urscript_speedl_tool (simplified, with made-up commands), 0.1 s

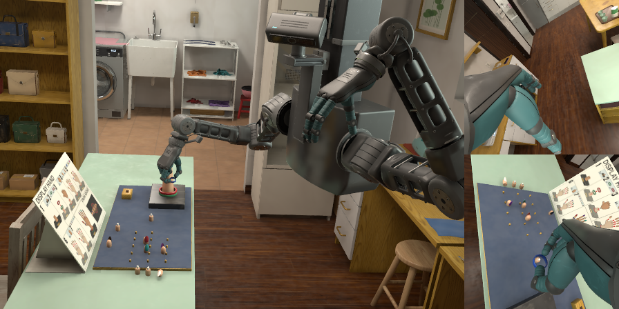R -179 792 1770, 11 97 21, -62 23 -75, 12, tips 18 28 107, 18 64 108, 6 45 65, -10 42 57. L 226 308 985, 0 100 0, 90 0 45, 96, tips 15 12 123, 21 -106 124, 4 -106 125, -13 -107 122. Base. Camera 980, 2 35 94, 100 -7 0

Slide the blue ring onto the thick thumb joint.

right: speedl(in_tool([-0.208, -0.135, 0.052, 0.15, -0.12, 0.35]), a=5)
right: rq_move(255)
right: set_thumb([0.000, 0.000, 0.000])
right: set_index([0.000, 0.000, 0.000])
right: set_middle([0.000, 0.000, 0.000])
right: set_ring([0.000, 0.000, 0.000])
left: speedl(in_tool([0.000, 0.000, 0.000, 0.00, 0.00, 0.00]), a=5)
left: rq_move(0)
left: set_thumb([0.000, 0.000, 0.000])
left: set_index([0.000, 0.000, 0.000])
left: set_middle([0.000, 0.000, 0.000])
left: set_ring([0.000, 0.000, 0.000])
set_base([0.000, 0.000, 0.00])
